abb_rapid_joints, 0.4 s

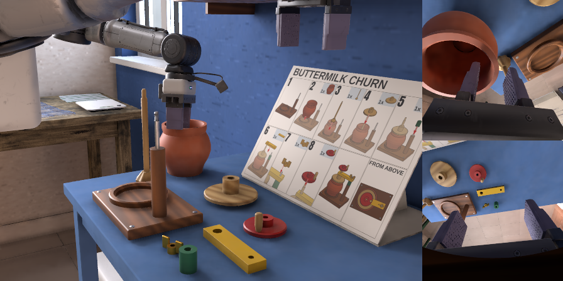R joints 104 44 -89 109 103 -97 66, 482 -189 344, 0 0 -100, 0 -100 0, 94. L joints 84 52 -97 113 91 -78 15, 452 223 135, -12 -12 -99, -70 -70 17, 40. Torso joints 299. Camera -7 -741 373, 48 84 -25, 87 -49 0
T_ROB_R: MoveAbsJ [104.4,43.8,-89.0,108.8,103.4,-96.9,65.9], vmax, fine, tool0;
T_ROB_R: g_MoveTo 94.0;
T_ROB_L: MoveAbsJ [83.7,52.0,-97.3,112.6,91.2,-77.6,14.7], vmax, fine, tool0;
T_ROB_L: g_MoveTo 40.0;
Set_torso [299.3];

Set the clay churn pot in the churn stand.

T_ROB_L: MoveAbsJ [80.5,50.5,-100.3,111.4,87.4,-73.2,15.1], vmax, fine, tool0;
